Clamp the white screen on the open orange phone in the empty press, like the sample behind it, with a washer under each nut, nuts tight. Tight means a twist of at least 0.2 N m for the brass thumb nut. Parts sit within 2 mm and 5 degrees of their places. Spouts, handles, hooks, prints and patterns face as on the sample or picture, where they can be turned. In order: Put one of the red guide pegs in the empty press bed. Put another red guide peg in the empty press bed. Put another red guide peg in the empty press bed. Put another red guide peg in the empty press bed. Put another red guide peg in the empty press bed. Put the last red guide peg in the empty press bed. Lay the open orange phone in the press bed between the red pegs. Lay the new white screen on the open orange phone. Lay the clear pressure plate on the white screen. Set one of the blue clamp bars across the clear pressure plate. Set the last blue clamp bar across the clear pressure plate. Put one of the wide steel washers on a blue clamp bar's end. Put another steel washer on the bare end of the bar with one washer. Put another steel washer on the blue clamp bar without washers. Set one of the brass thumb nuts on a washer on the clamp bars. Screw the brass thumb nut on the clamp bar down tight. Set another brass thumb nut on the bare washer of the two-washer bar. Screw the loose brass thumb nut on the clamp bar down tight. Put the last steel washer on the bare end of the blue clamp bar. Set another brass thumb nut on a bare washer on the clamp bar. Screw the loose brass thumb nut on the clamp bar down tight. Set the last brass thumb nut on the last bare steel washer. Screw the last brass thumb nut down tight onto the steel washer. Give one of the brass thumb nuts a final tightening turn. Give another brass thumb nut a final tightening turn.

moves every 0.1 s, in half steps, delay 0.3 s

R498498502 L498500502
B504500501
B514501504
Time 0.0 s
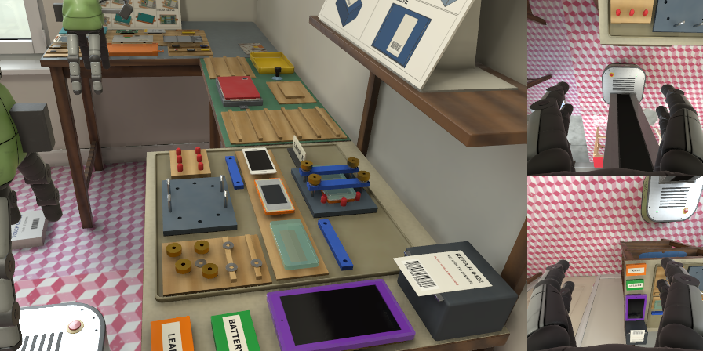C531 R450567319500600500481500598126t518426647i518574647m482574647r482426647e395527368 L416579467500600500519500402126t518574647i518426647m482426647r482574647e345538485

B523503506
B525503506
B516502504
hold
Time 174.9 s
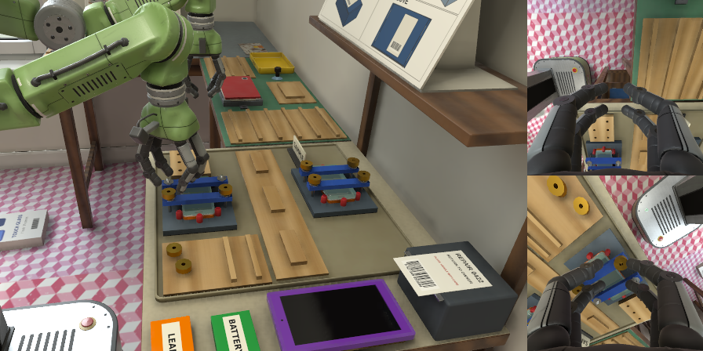C531 R465608414502600503407500538032t519476647i518524646m482524647r482476647e393565390 L466600511500600500599500517020t519519647i518482646m482482646r482518646e395561492

R509560449e503524496 Le502500500
R503552476
R501532492
R500514500
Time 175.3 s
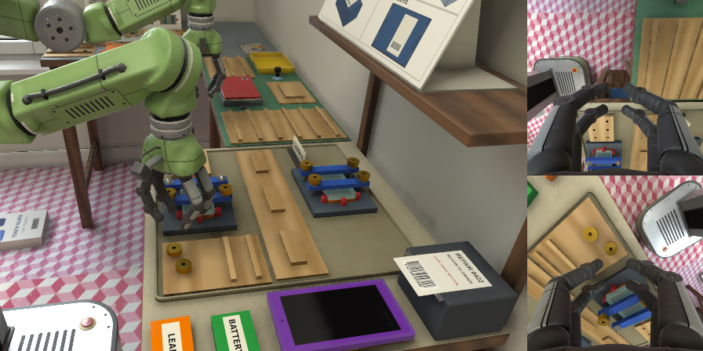C531 R469616397500600501407500538032t519476647i518524646m482524647r482476647e393568389 L466600511500600500599500517020t519519647i518482646m482482646r482518646e395561493

R498506500498500500500
R498498500
hold
R498500500
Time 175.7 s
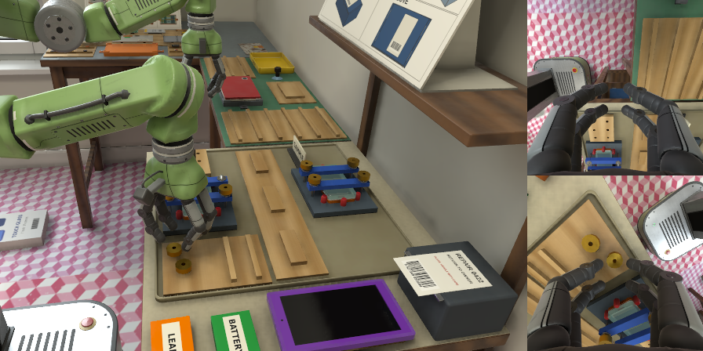C531 R469620396500600500407500538032t519476647i518524646m482524647r482476647e393570389 L466600511500600500599500517020t519519647i518482646m482482646r482518646e395561493

R498508500
R498514500500502500500t500503500i500498500m500497500r500503500
R498518500t500505500i500496500m500495500r500505500
R500516500t500505500i500496500m500495500r500505500
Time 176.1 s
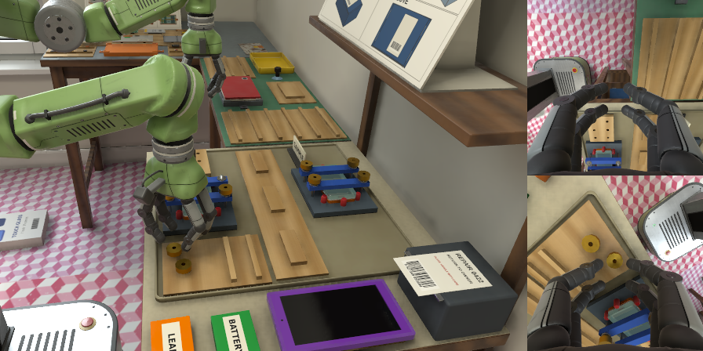C531 R469620396500600500407500538032t519476647i518524646m482524647r482476647e393570389 L466600511500600500599500517020t519519647i518482646m482482646r482518646e395561493

R498510500i500496500
Rt500503499i500496499m500496499r500504499
Rt500507498i500490497m500490497r500510497
Rt500512496i500484494m500484494r500516494
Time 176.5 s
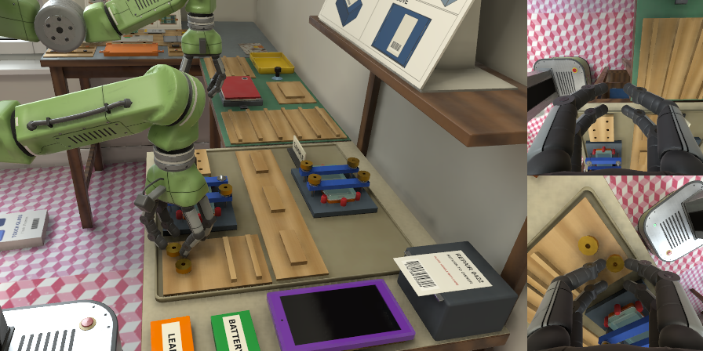C531 R469624396500600500408500539024t519481647i518521646m482519647r482481647e393571389 L466600511500600500599500517020t519519647i518482646m482482646r482518646e395561493

Rt500513495i500482493m500483493r500516493
Rt500514495i500480493m500487495r500513495
hold
Rt500514495
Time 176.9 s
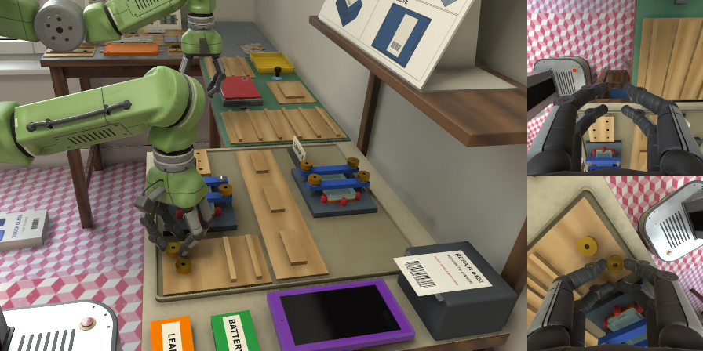C531 R469624396500600500408500539019t519483646i518518646m482507643r482493643e393572389 L466600511500600500599500517020t519519647i518482646m482482646r482518646e395561493

Ri500480492
hold
R498496502
R500478502500496500500
R501458506500488500500
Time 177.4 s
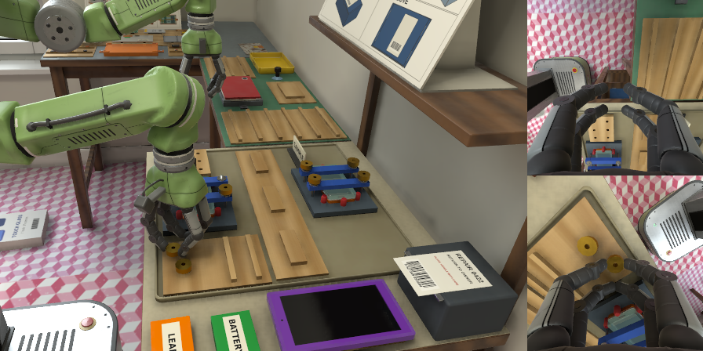C531 R469624396500600500408500539019t519483646i518518646m482506643r482494643e393572389 L466600511500600500599500517020t519519647i518482646m482482646r482518646e395561493

R504448519500464500500
R506450533500438500500
R510464546500414500500
R513478552500402500500
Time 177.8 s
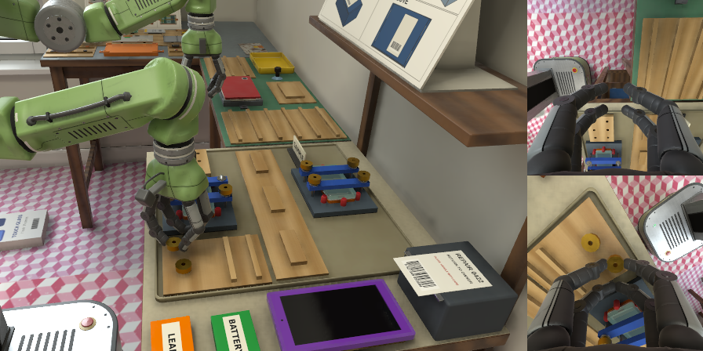C531 R469620397500600500406500535019t519483646i518518646m482506643r482494643e393570389 L466600511500600500599500517020t519519647i518482646m482482646r482518646e395561493

R513486554500398498500
R513488552502398498500
R513488552500398498500
R513486554500398498500
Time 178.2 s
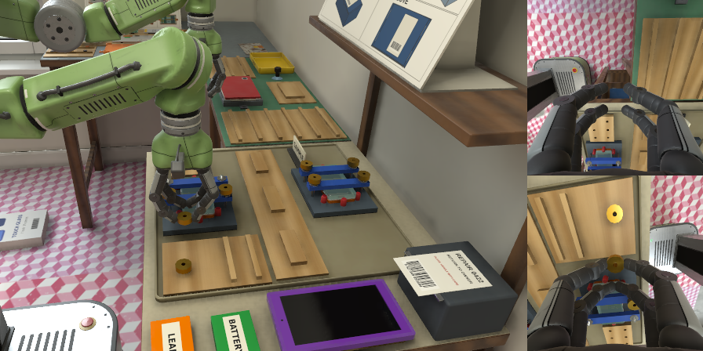C531 R471613405500600500402500481019t519483646i518518646m482506643r482494643e397564390 L466600511500600500599500517020t519519647i518482646m482482646r482518646e395561493

R511486554500398498500
R513486552500398498500
R513486552500398498500
R513490554500398498500
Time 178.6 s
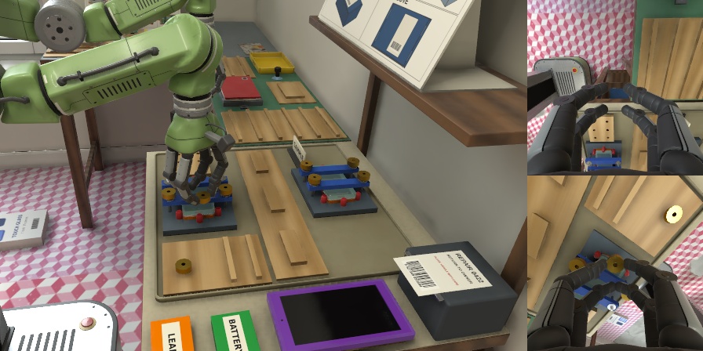C531 R474610416501600500439501421019t519483646i518518646m482506643r482494643e401560393 L466600511500600500599500517020t519519647i518482646m482482646r482518646e395561492

R511506552500400498500
R512522548500406498500
R507522535500428498500
R505512521500456498500
